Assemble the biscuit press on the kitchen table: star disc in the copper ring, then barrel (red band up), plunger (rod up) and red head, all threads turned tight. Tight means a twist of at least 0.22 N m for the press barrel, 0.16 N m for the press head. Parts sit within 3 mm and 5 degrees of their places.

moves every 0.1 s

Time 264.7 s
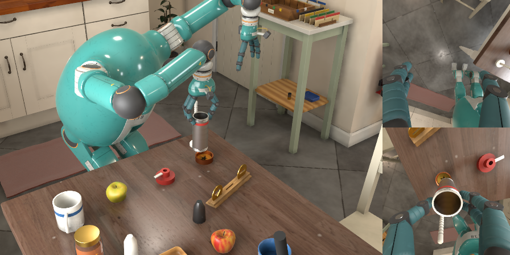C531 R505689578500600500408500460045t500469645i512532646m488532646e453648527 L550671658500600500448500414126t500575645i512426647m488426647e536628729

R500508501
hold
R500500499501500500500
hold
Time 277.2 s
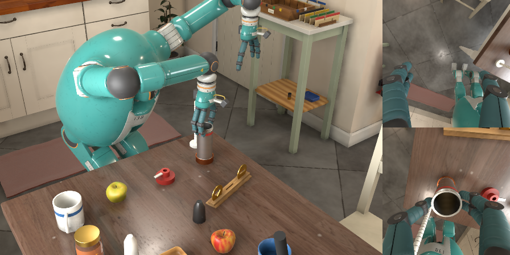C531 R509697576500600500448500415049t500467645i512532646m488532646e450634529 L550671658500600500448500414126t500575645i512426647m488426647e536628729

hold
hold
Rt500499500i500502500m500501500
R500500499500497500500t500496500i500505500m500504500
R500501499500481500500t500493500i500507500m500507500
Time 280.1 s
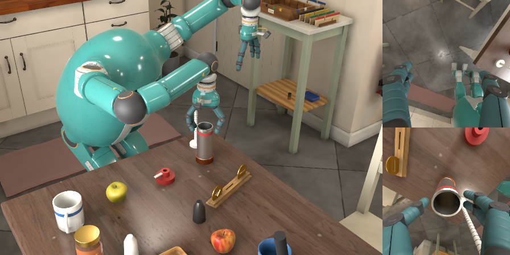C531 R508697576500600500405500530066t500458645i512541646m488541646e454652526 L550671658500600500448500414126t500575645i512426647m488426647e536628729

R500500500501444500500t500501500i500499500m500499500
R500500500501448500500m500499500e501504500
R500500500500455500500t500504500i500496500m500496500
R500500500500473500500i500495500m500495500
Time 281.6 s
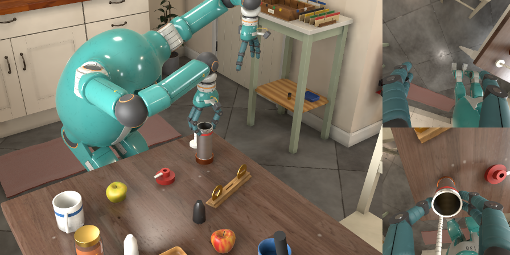C531 R508697576500600500415500448045t500469645i512531646m488531647e454655526 L550671658500600500448500414126t500575645i512426647m488426647e536628729

hold
hold
R500504500500510500500
R500507500500522500500
R500507500500538500500e498498499
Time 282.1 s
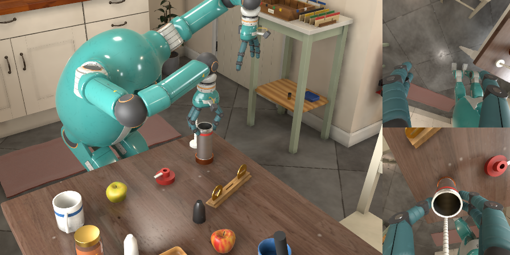C531 R508697576500600500408500462045t500469645i512531646m488531646e454655526 L550671658500600500448500414126t500575645i512426647m488426647e536628729

R500507500499552500500e499496500
R500507500499558500500e499496500
R500506500500559500500e499497500
R500507500500560500500e498497499
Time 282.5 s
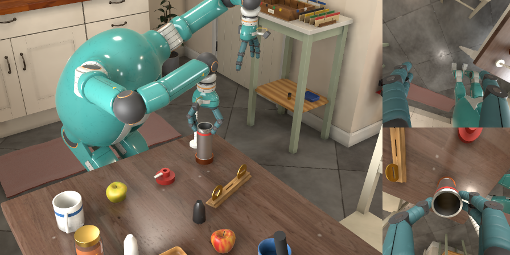C531 R508697576500600500414500552045t500469645i512531646m488531646e453652526 L550671658500600500448500414126t500575645i512426647m488426647e536628729

R500507500500560500500e498498499
R500507501499560500500e498496500
R500507501499560500500
R500507500499559500500
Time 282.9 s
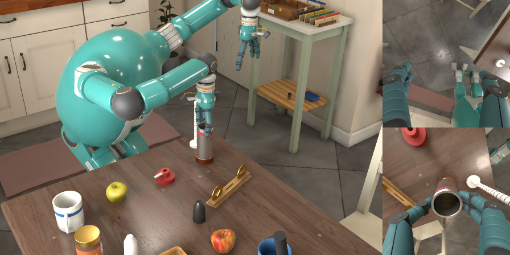C531 R508697576501600500487500599045t500469645i512530646m488531646e453649526 L550671658500600500448500414126t500575645i512426647m488426647e536628729

R500507500500559501500
R500507500500560501500e500496501
R501507500499560500500e499493501
R501507500499560500500e500493502
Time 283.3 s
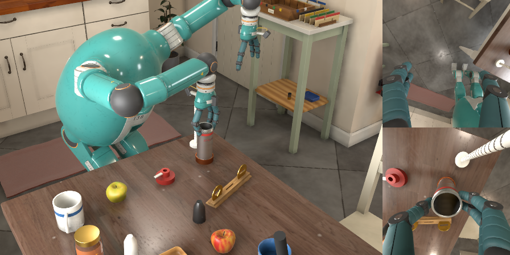C531 R508698576501600500569499572045t500468645i512530646m488531646e452647526 L550671658500600500448500414126t500575645i512426647m488426647e536628729

R500507500499560501500e499494501
R500507500499560501500
R501507500499560501500
R501507499500560500500
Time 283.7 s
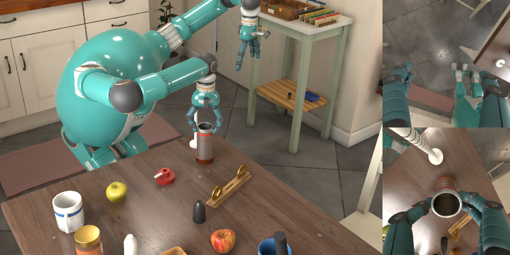C531 R508698576500600500600500491045t500468645i512530646m488531646e452644527 L550671658500600500448500414126t500575645i512426647m488426647e536628729

R501507499500560500500e499495501
R500507499500560501500e500491503
R501507499500560501500
R501507499499560501500
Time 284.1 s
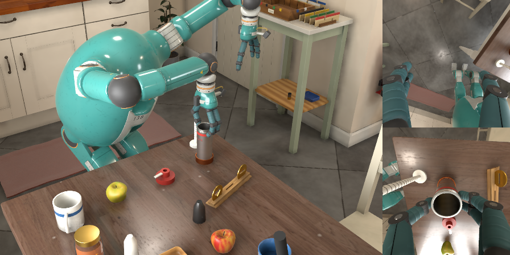C531 R508698576501600500555500417045t500468645i512530646m488531646e451640527 L550671658500600500448500414126t500575645i512426647m488426647e536628729

R500506499499560501500
R500506499500560501500e499493502
R500506499500558500500
R500503499500549500500
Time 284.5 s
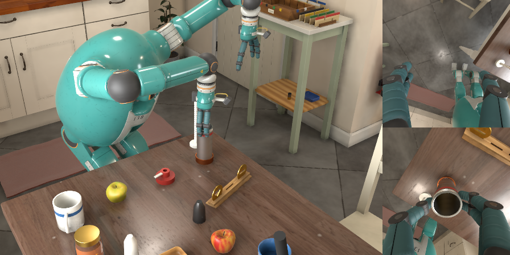C531 R509698576500600500481500402045t500469645i512530646m488531646e450637528 L550671658500600500448500414126t500575645i512426647m488426647e536628729

R500500499500538501500t500522493i500483496m500482495
R500499500500521501500t500508498i500494499m500494499
R500500500500507500500t500499500i500501500m500501500
Rt500498500i500502500m500502500
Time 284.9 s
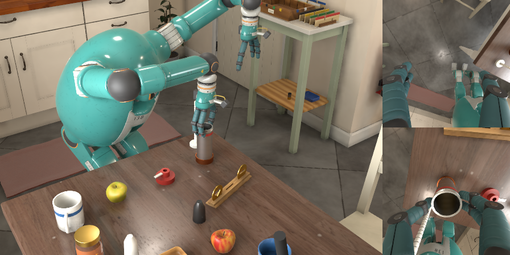C531 R509698576500600500448500415049t500466645i512532646m488532646e450636529 L550671658500600500448500414126t500575645i512426647m488426647e536628729

Rt500497500i500503500m500503500
R500500500
hold
Ri500501500
R500500500500497500500t500496500i500505500m500504500
R500500500500481500500t500492500i500508500m500508500
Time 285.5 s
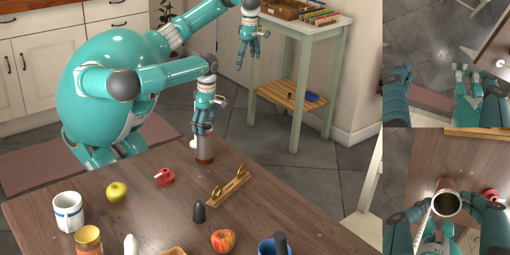C531 R509697576500600500450500414054t500464645i512535646m488535646e450636529 L550671658500600500448500414126t500575645i512426647m488426647e536628729

R500500500500463500500t500493501i500508501e499503498
R500500500501452500500
R500500500501447500500
R500500500501445500500
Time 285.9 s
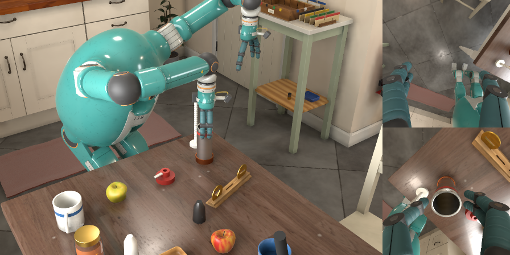C531 R508697576500600500504500400068t500457646i512542647m488542646e451639528 L550671658500600500448500414126t500575645i512426647m488426647e536628729

R500500500500445500500e501504499
R500501500500445500500
R500500500501445500500
R500500500501445500500
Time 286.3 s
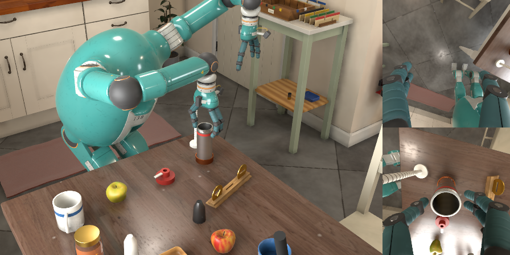C531 R508697576500600500583500444069t500457646i512542647m488542646e451642527 L550671658500600500448500414126t500575645i512426647m488426647e536628729

R500500500501445500500e500506498
R499501500500445500500
R500500500500446500500
R500500500501446501500e503507500
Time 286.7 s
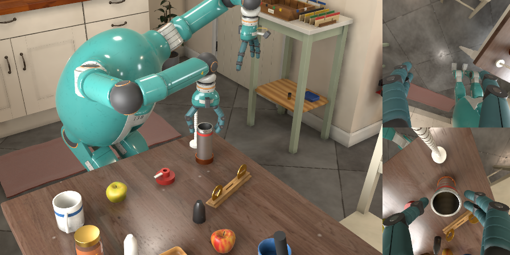C531 R508697576500600500597500524069t500457646i512542647m488542646e452645527 L550671658500600500448500414126t500575645i512426647m488426647e536628729

R500500500501445501500
R500500500501445500500e501506499
R500500500500445500500
R500500500500445500500
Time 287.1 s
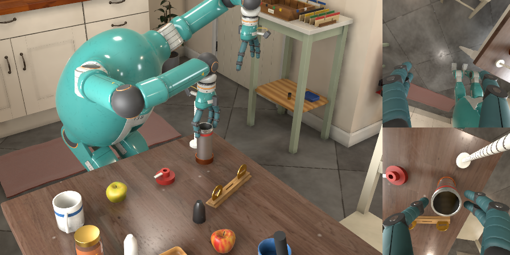C531 R508697576500600500548500588069t500457646i512542647m488542646e453648526 L550671658500600500448500414126t500575645i512426647m488426647e536628729

R500500500501446500500e500504499
R500500500501449500500
R500502500500455500500
R500510500500473500500
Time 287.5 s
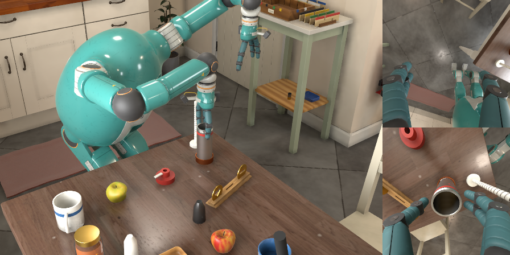C531 R508697576500600500481500598069t500457646i512542647m488542646e453651526 L550671658500600500448500414126t500575645i512426647m488426647e536628729

R500519500m500500501
R500528500500499500500t500505499i500497499m500496500
R499533500t500503500i500497500m500496500
R500527500t500506500i500496500m500495500e499510498
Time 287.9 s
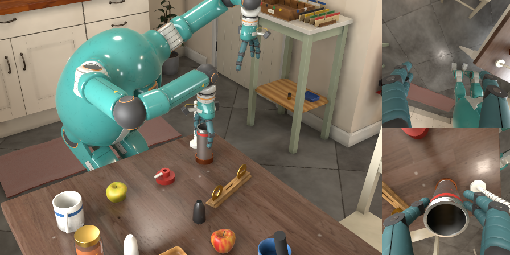C531 R508709576500600500466500594064t500459645i512541646m488540646e453657525 L550671658500600500448500414126t500575645i512426647m488426647e536628729

R500518500t500514498i500489499m500489499
R500508500t500505500i500495500m500495500
Rt500505500i500495500m500495500
Ri500499500m500498500
Rt500514497i500490498m500490498
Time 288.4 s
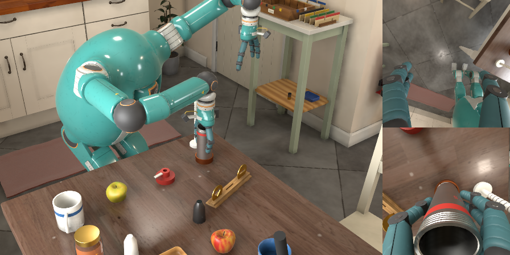C531 R508714576500600500467500594048t500468645i512533646m488533646e453658525 L550671658500600500448500414126t500575645i512426647m488426647e536628729

Rt500524493i500482496m500482496
Rt500529489i500478494m500478494
hold
Rt500529489i500477494m500476494
hold
Rt500528490
hold
R500502500500503500500
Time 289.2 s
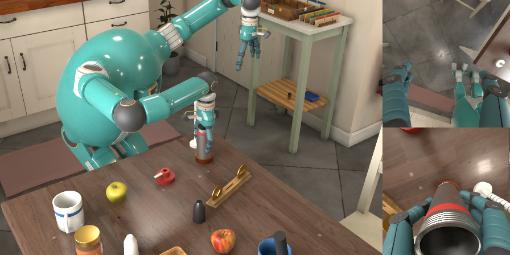C531 R508714576500600500467500594045t500470645i512532646m488532646e453658525 L550671658500600500448500414126t500575645i512426647m488426647e536628729

R500505500500507500500
R500507500500513500500
R499509500500519500500
R499512500500529501500
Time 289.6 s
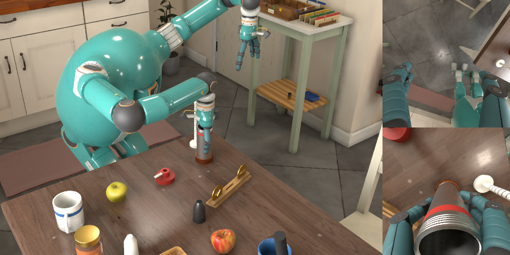C531 R508714576501600500490500600045t500470645i512532646m488532646e453659525 L550671658500600500448500414126t500575645i512426647m488426647e536628729

R499514499499537501500
R499514499499542501500e499503499
R499514499500544501500e500502500
R498513499500544501500e500503500
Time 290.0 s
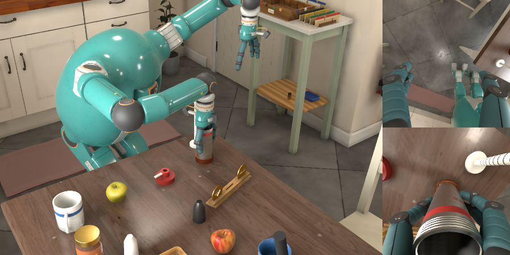C531 R508715576501600500543499590045t500470645i512531645m488531646e452658525 L550671658500600500448500414126t500575645i512426647m488426647e536628729

R498513499499544501500e501505500
R498514499499545501500e502504501
R498515499500545501500e499504499
R498516499500544502500e501506500
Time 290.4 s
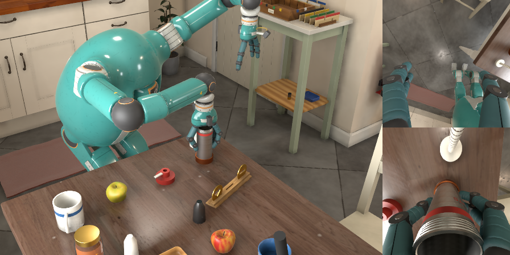C531 R508715576502600500593498537045t500469645i512531645m488531646e452657524 L550671658500600500448500414126t500575645i512426647m488426647e536628729

R498518499500544502500e501506500
R498518499499545502500
R497518499499545502500
R497518500500544501500
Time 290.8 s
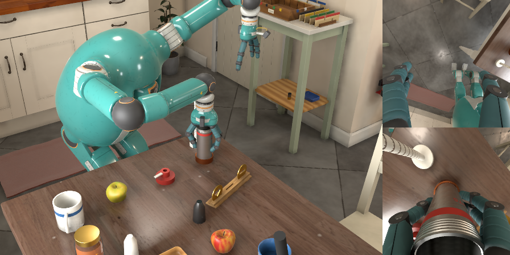C531 R508715577501600500598499480045t500469645i512531645m488531646e452657525 L550671658500600500448500414126t500575645i512426647m488426647e536628729

R497518500500544501500
R497518500500544502500e501505500
R497518500500545502500e502504501
R498518500500546502500e501505500
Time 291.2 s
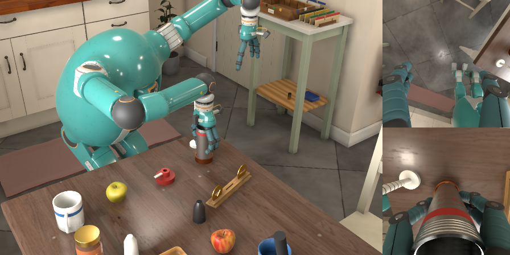C531 R508715577501600500565499424045t500469645i512531645m488531646e453656525 L550671658500600500448500414126t500575645i512426647m488426647e536628729

R501501499500498500500
hold
hold
hold
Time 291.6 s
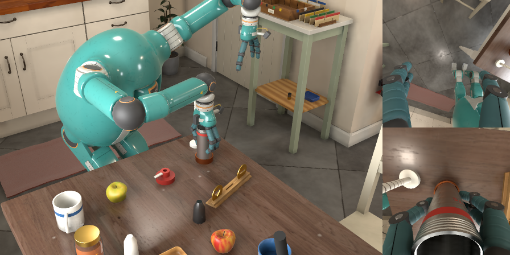C531 R508715577502600500567499426045t500469645i512531645m488531646e453656525 L550671658500600500448500414126t500575645i512426647m488426647e536628729

hold
R500501500t500527491i500480496m500480495
Rt500512497i500491499m500491499
Rt500499500i500501500m500500501
R500501500t500498500i500502500m500502500
Rt500498500i500503500m500503500
Rt500497500i500503500m500504500
Ri500503500m500503500
R500500500
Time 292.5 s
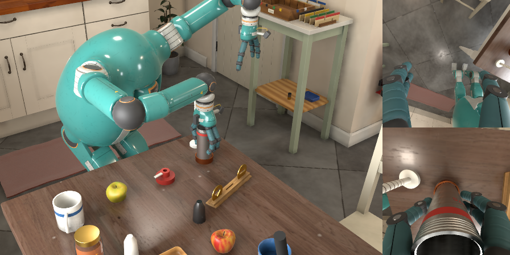C531 R508715577501600500567499425054t500464645i512535646m488536646e453656525 L550671658500600500448500414126t500575645i512426647m488426647e536628729

R500492500t500498500i500502500
R500483500
R501475500i500501500
R500471500i500500501
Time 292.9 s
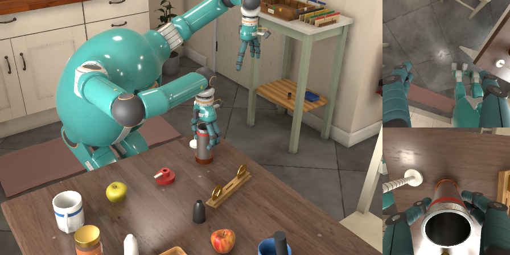C531 R508709577501600500567499425057t500463645i512537646m488536646e452653525 L550671658500600500448500414126t500575645i512426647m488426647e536628729

R501468499
R501468499
R500468500500499500500
R500467502500497501500e501483505
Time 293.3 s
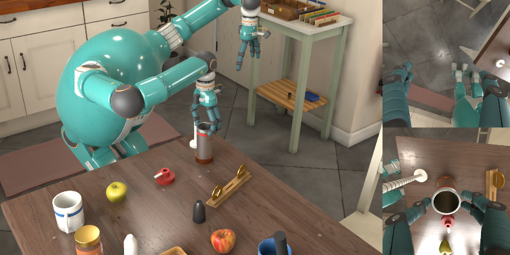C531 R508694577502600500567499426057t500463645i512537647m488536646e452647526 L550671658500600500448500414126t500575645i512426647m488426647e536628729

R497461511500490501500e505477510
R494456523500482501500t500503500i500497500m500497500
R490464536500478501500t500511500i500488500m500488500
R487479544500478501500t500512500i500488500
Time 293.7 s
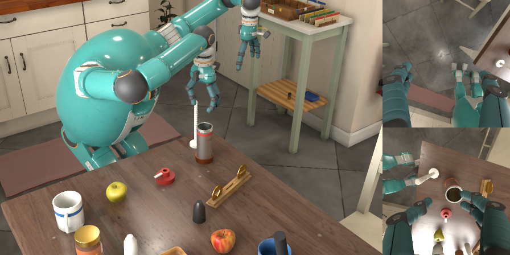C531 R505677586500600500583500444050t500466645i512534647m488533646e456638532 L550671658500600500448500414126t500575645i512426647m488426647e536628729

R488491539500484501500t500511500i500488500m500488500
R491498528500490500500t500505500i500496500m500496500
R495501515501495500500t500506499i500494499m500495499
Rt500501500i500497500m500498500
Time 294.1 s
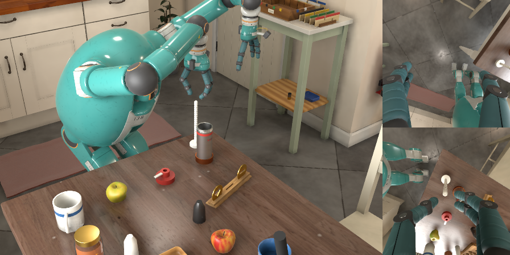C531 R501675599500600500591500459031t500476645i512524647m488523646e462636537 L550671658500600500448500414126t500575645i512426647m488426647e536628729

Rt500504500i500495500m500496500
Rt500503501m500496501
Rt500510497i500492498m500493498
R500502500t500501500i500499500m500498500
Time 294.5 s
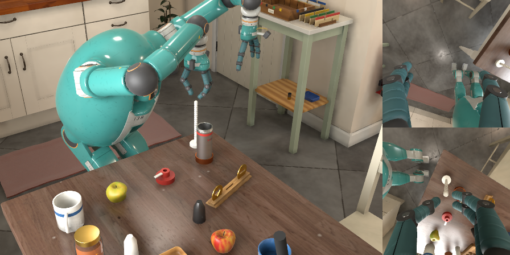C531 R500675599500600500591500459019t500482645i512518646m488518646e462636537 L550671658500600500448500414126t500575645i512426647m488426647e536628729

R499514501
R497529502t500497502i500502501
R498540502
R499544501
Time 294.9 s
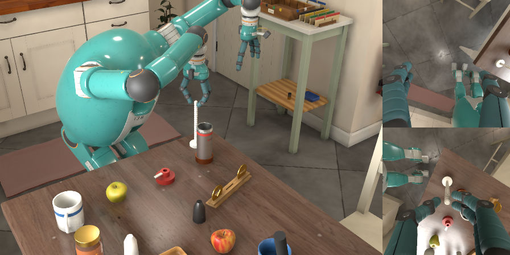C531 R500686600500600500591500459020t500481645i512518647m488518646e462641536 L550671658500600500448500414126t500575645i512426647m488426647e536628729

R499544500
R499539500t500501500e501517496
R500530500t500504498i500497499m500498499
R500520500t500501500i500499500m500499500
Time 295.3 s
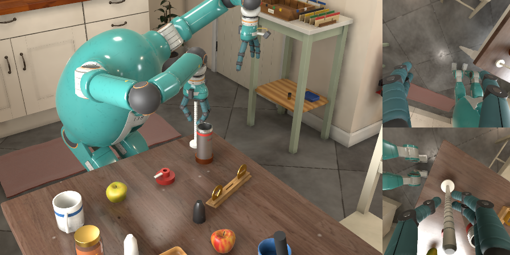C531 R500702600499600500591501459019t500481646i512518647m488518646e463650534 L550671658500600500448500414126t500575645i512426647m488426647e536628729

R500511501t500503499i500498499m500498499
Rt500505499i500496499m500496499
Rt500499500i500500501m500500501
Rt500501501i500499501m500499501
